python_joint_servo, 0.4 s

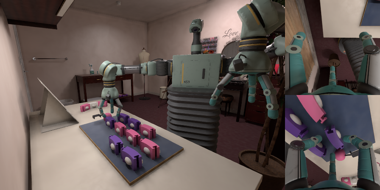R joints 82 76 -80 114 -128 114 -88, 401 -418 87, 0 0 -100, -3 -100 0, 64, tips 0 -40 147, 34 20 147, -34 20 147. L joints 111 27 -97 82 -111 117 -74, 547 144 232, 0 0 -100, 0 -100 0, 142, tips 0 82 147, 71 -41 147, -71 -41 147. Torso joints 256. Base. Camera 1026 6 356, -91 -35 -22, -35 94 -2
right.servo_j([1.438, 1.320, -1.394, 1.982, -2.240, 1.990, -1.534])
right.gripper.move(0.064)
right.move_thumb(0.000, -0.040, 0.147)
right.move_index(0.034, 0.020, 0.147)
right.move_middle(-0.034, 0.020, 0.147)
left.servo_j([1.932, 0.466, -1.695, 1.426, -1.941, 2.035, -1.297])
left.gripper.move(0.142)
left.move_thumb(0.000, 0.082, 0.147)
left.move_index(0.071, -0.041, 0.147)
left.move_middle(-0.071, -0.041, 0.147)
torso.move(0.256)
base.move(0.000, 0.000, 0.000)

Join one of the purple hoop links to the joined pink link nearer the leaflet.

right.servo_j([1.367, 1.317, -1.402, 1.980, -2.241, 1.898, -1.487])
right.move_thumb(0.000, -0.039, 0.147)
